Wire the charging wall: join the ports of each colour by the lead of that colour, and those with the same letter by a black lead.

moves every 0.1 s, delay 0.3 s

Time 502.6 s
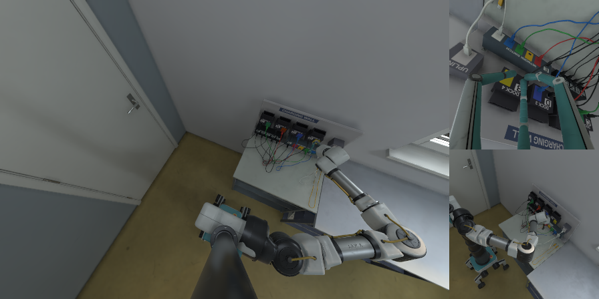C566 R659733357516582555406496533013t500474699i506503700m495502700e651650228

R545512452
R547515454
R547520458
R544527463
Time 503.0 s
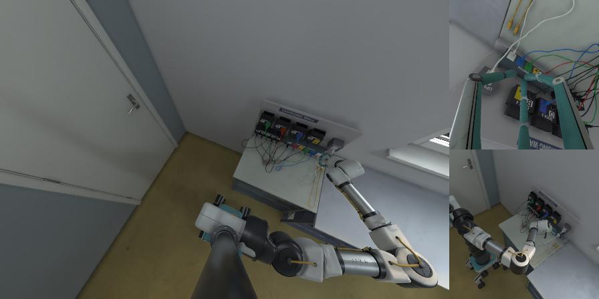C565 R671735339517583552405500532014t500474700i506503700m494503700e651652212

R535539476
R525548488499500499500
R514547498
R507538503
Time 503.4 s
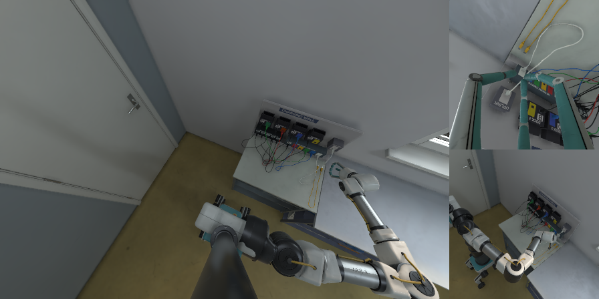C565 R689744323517584552405499532014t500474700i506503700m494503700e649656202

R502522502
hold
hold
hold
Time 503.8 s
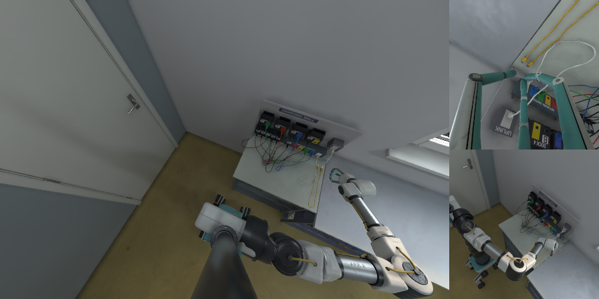C565 R695758321517584551405500532014t500474700i506503700m494503700e649657207

hold
hold
hold
R497498501
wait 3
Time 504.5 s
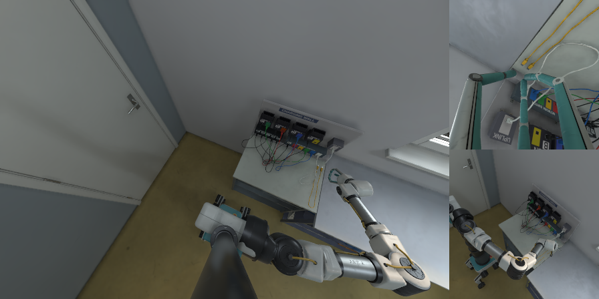C565 R695761322518584551405500532014t500474700i506503700m494503700e650658208

hold
Re499504499
hold
Re498511496
hold
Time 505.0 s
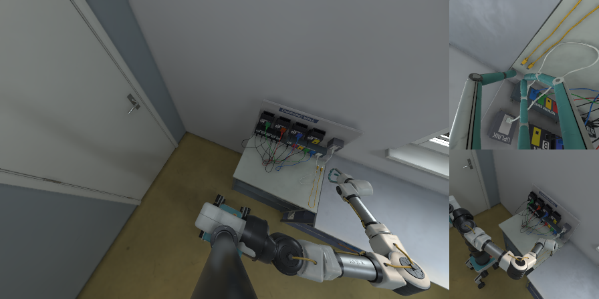C565 R695761322518584551405500532014t500474700i506503700m494503700e650658208

Re498514496
Re498513496
hold
Re498512497
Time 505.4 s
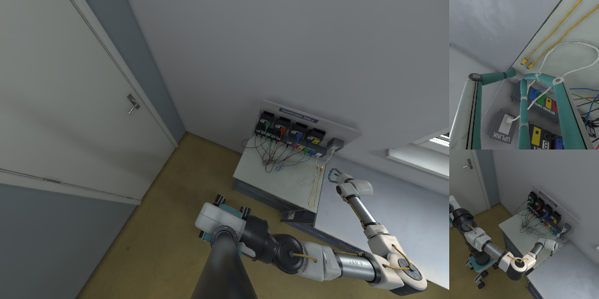C565 R695761322518584551405500532014t500474700i506503700m494503700e649661207

Re498512497
Re498513497
Re498514498
hold
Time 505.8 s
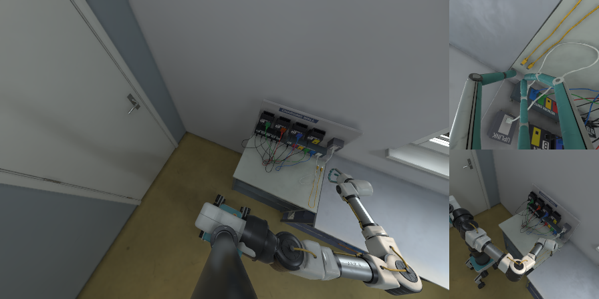C565 R695761322518584552405500532014t500474700i506503700m494503700e649665205

Re497514497
Re497516498
Re496516496
Re497516499
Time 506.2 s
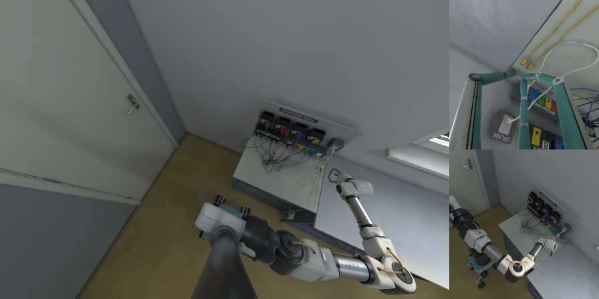C565 R695761322518584551405500532014t500474700i506503700m494503700e648669204

Re496517498
Re495520498
Re494521497
Re493523497
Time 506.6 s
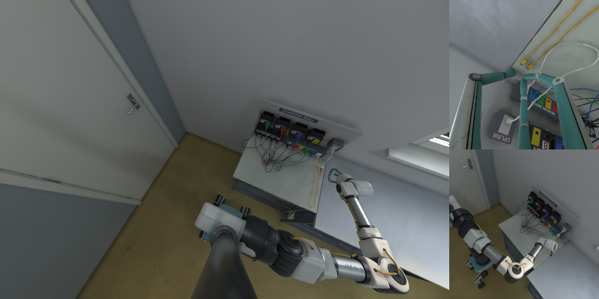C565 R695761322518584551405500532014t500474700i506503700m494503700e647673203

R499498500e492526499
Re491530501
Re489533501
Re487536502
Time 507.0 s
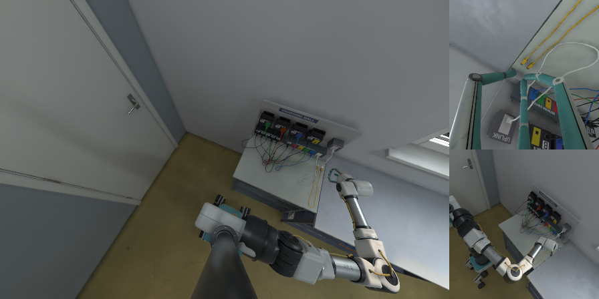C565 R695761322518584552405500532014t500474700i506503700m494503700e645679202

Re484539505
Re482541507
Re485532507
hold
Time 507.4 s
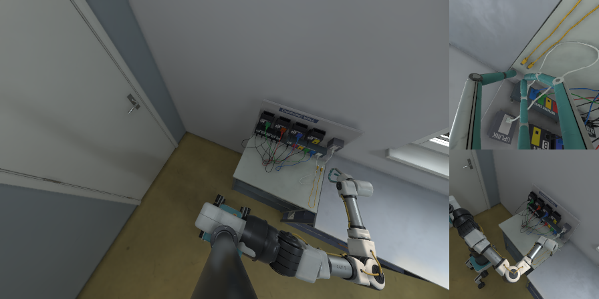C565 R695760322517584552405500532014t500474700i506503700m494503700e642689202

R499498499
hold
hold
R501508505501501500500
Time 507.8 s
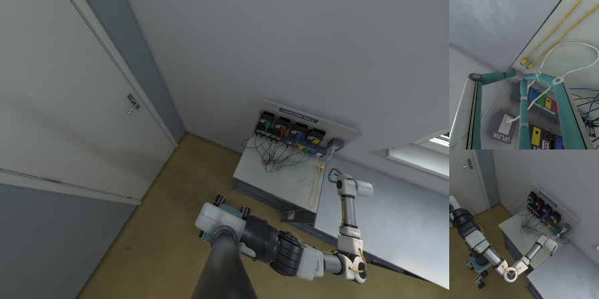C565 R695761322518584552405500532014t500474700i506503700m494503700e637701204

R504518511501502500500
R507530518501503500500
R510536522502503499500
R511540523502503499500
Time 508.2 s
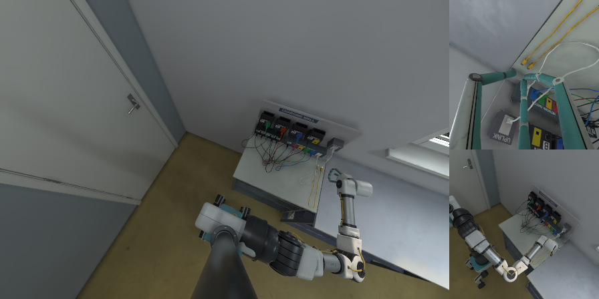C565 R696762323518584552405500533014t500474700i506503700m494503700e637701205

R510540524502504498500
R503535524
R495529524501503499500
R485517522
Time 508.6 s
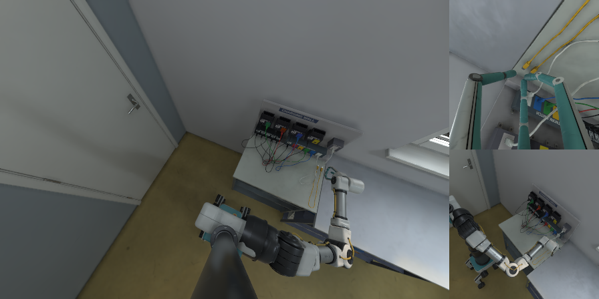C565 R700777331520583553407499536014t500474700i506503700m494503700e633710217

R478508518
R476502515
R478500512
R486500508
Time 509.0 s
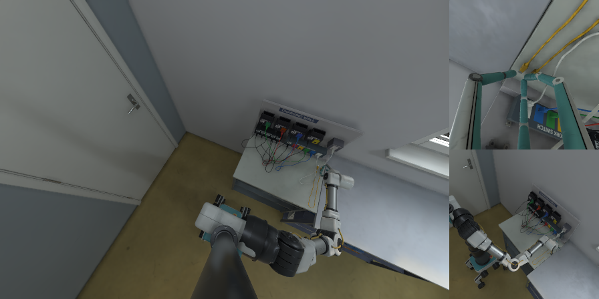C566 R698785338522582553408500538014t500474700i506503700m494503700e630715224

hold
R497498500
R498498499
hold
